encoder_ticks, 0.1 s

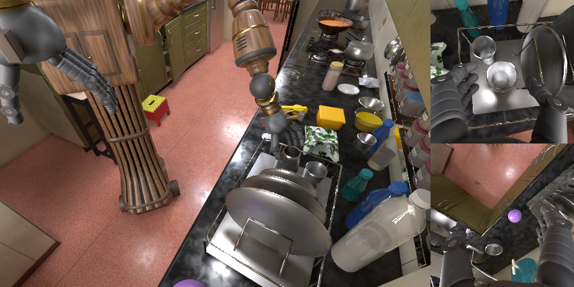R joints 108 -23 10 8 -116 -64, 665 42 509, 0 0 -100, 0 100 0, 126, tips 0 -75 145, 23 74 147, 0 74 147, -23 74 147. L joints -51 138 87 -101 18 -7, 658 578 202, 50 30 -81, 51 -86 0, 87, tips 0 53 145, 23 -52 147, 0 -52 147, -23 -52 147. Torso joints 845. Camera 1033 183 721, -66 24 -71, 33 94 0
3275,1781,2164,2137,728,1319,126,0,-75,145,23,74,147,0,74,147,-23,74,147,1467,3623,3037,899,2254,1974,87,0,53,145,23,-52,147,0,-52,147,-23,-52,147,845

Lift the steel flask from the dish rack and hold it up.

3279,1782,2158,2139,729,1319,126,0,-75,145,23,74,147,0,74,147,-23,74,147,1419,3637,3011,850,2225,2041,88,0,53,145,23,-52,147,0,-52,147,-23,-52,147,846
